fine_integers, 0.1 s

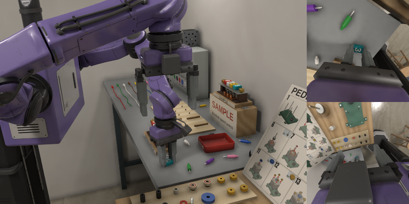R 450 -369 313, 0 0 -100, -97 -23 0, 94. L 443 -95 19, 0 0 -100, -85 -53 0, 27. Base. Camera 441 -968 545, -3 94 -35, 100 1 -6
44995,-36948,31318,24616,-19473,3,9400,44343,-9454,1875,27444,-15255,50,2713,0,0,0

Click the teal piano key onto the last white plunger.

44988,-36940,31326,24616,-19473,3,9400,44359,-9468,4233,28298,-13614,48,1813,-9,-1,1
